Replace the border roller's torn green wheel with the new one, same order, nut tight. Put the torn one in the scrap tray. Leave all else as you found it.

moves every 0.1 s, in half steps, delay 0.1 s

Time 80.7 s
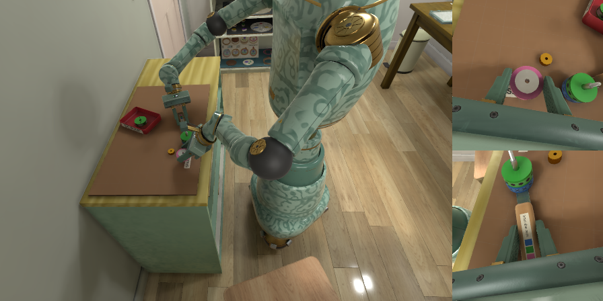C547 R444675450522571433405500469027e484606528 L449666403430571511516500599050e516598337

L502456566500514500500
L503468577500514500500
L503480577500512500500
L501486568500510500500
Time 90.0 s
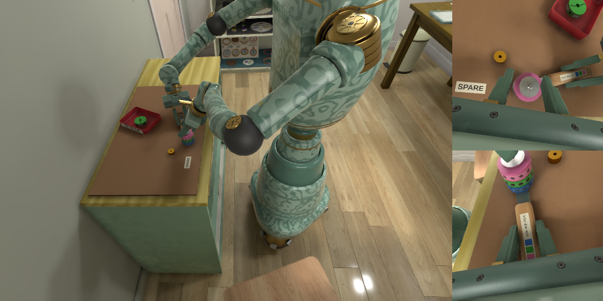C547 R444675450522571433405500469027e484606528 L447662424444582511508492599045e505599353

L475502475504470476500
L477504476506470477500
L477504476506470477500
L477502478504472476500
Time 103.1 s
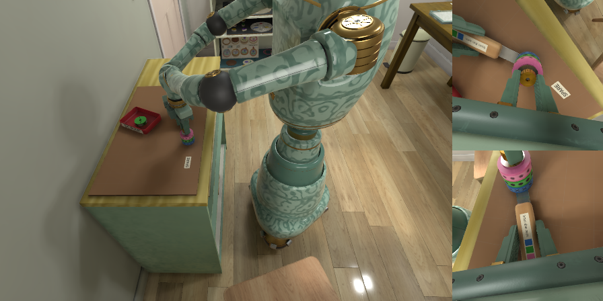C547 R444675450522571433405500469027e484606528 L451664427500600499545500411024e492583373

L501500502500612500500
L501500502500610498500
L502500500500610498500
L502500500502612500500
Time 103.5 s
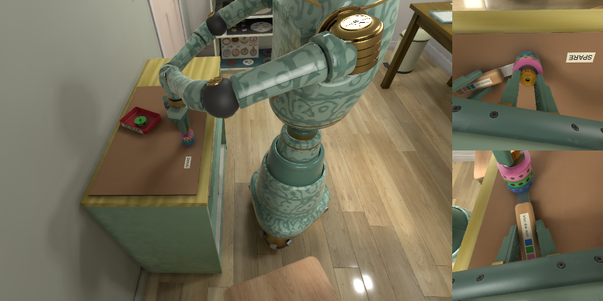C547 R444675450522571433405500469027e484606528 L451664427500600500465500406024e493587372

L502500500502612500500e503508497
L502500500500610500500
L502500500500612500500
L502500500500612500500
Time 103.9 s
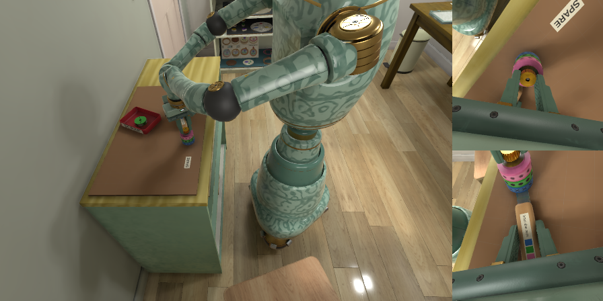C547 R444675450522571433405500469027e484606528 L451664427500600500408500462024e494589372

L502500500500612500500
L502500499500612500500
L502500499500612500500
L502500499500612500500
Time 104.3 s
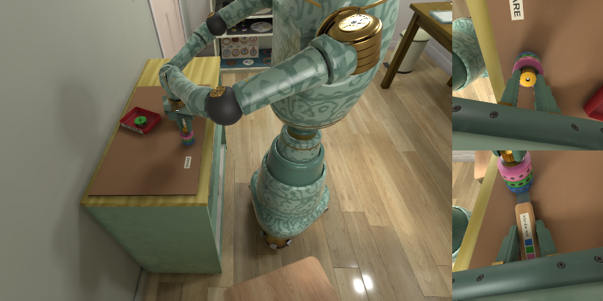C547 R444675450522571433405500469027e484606528 L452664427500600500409500541024e495592371

L502500499500610500500
L502500499500612500500
L502500499500612500500
L500498500500610500500e502504500
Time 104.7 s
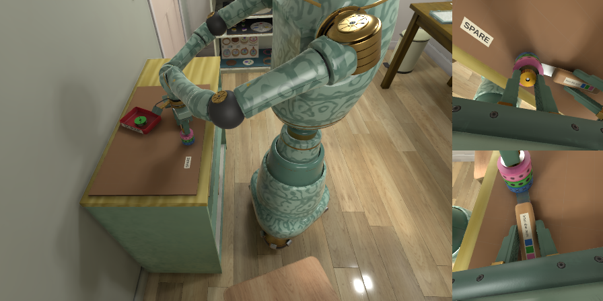C547 R444675450522571433405500469027e484606528 L452664427500600500478500598024e496596371

L500498500500612500500
L500498500500612500500
L502498500500612500500
L500498500500608500500
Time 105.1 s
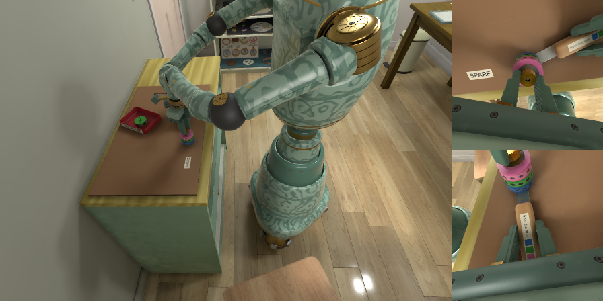C547 R444675450522571433405500469027e484606528 L452664427500600500547500588024e496597371

L500498500502580500500
L502500500502548500510
L502498500500522500500
L500498498500500500500
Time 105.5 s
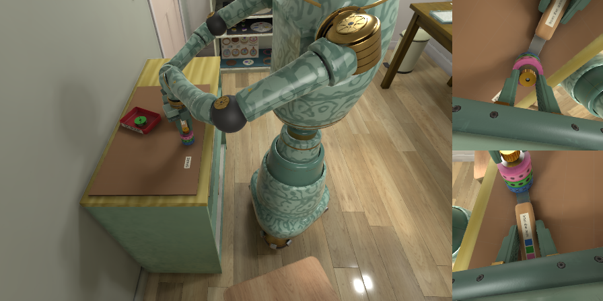C547 R444675450522571433405500469027e484606528 L452664427500600500589500546034e497598371

L500498500500456500500
L502500500500412500500
L502498500500390500500e494486499
L502498499500388500500
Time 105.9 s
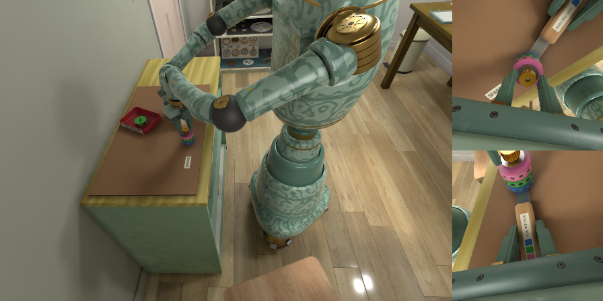C547 R444675450522571433405500469027e484606528 L452664427500600500571500570034e497598371

L500500500500386500500
L500500500500388500500
L502498500500388500500
L502498500500386500500
